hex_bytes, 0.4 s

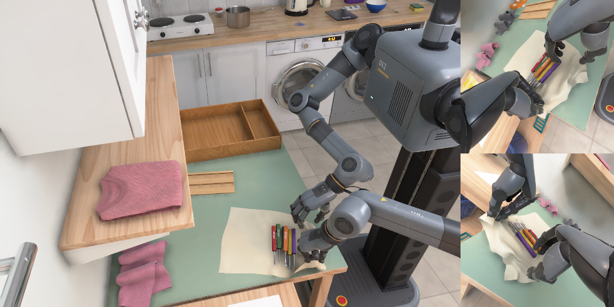R 210 822 638, -11 99 -3, -96 -12 -25, 40, tips 16 19 123, 26 75 125, 6 75 125, -15 75 121. L 209 814 507, 25 96 -10, 89 -27 -36, 0, tips 14 -39 124, 24 -49 125, 6 -51 127, -14 -42 56. Base. Camera 1699, -3 64 77, 100 5 0

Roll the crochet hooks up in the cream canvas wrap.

8A57FA83771C7F87E7966800800800800800800800800800800800800800800800800800800FFF800800800800800800800800800800800800800800800
